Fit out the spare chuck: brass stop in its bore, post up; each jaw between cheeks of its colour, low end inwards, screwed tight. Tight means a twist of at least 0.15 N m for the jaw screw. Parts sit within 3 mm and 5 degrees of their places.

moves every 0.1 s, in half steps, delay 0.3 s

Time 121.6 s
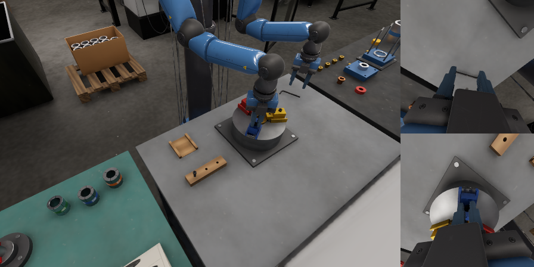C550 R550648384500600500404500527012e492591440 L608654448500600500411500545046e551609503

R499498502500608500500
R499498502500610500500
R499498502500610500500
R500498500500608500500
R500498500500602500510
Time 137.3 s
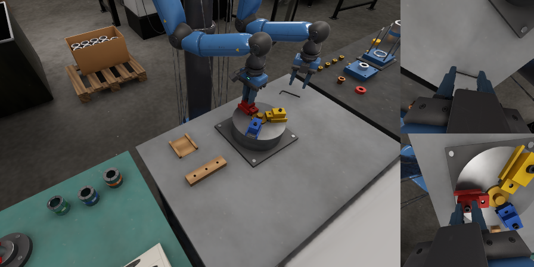C550 R548648416500600500562500422014e482603459 L608654448500600500411500545046e551609503

R500500500500508500500
R500500500499546502500
R500500500499586502500
R500500500500604500500
R500500500500608500500
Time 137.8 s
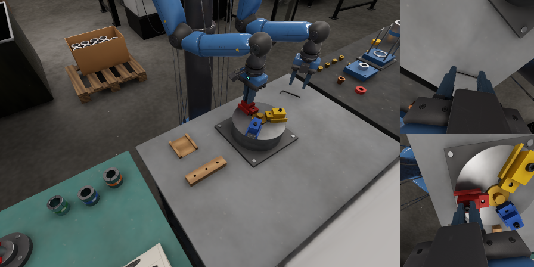C550 R548648416500600500556500417012e482603459 L608654448500600500411500545046e551609503

R500500500500608500500
R500500500500608500500
R500500500500610500500
R500500500500608500500
R500500500500608500500
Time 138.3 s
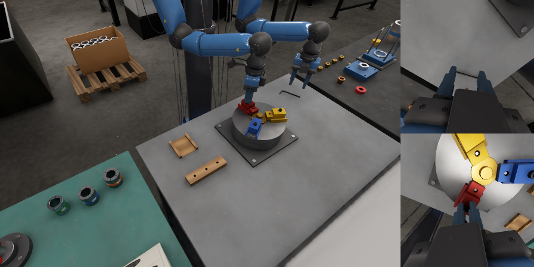C550 R548648416500600500461500408012e482603459 L608654448500600500411500545046e551609503

R500500500499608502500
R500500500499608502500
R498500499500608500500
R498498499500608500500
R498498499499608502500
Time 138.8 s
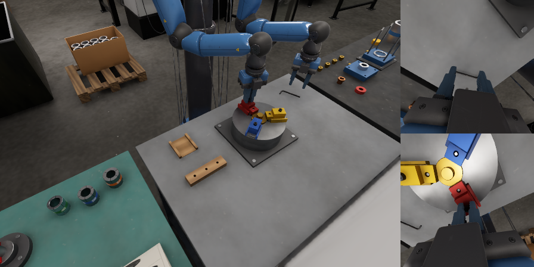C550 R548648417500600500401500487012e482603459 L608654448500600500411500545046e551609503

R498498499499608502500
R498498499500608500500
R498498499500608500500
R498498499500608500500
R497498500499608502500
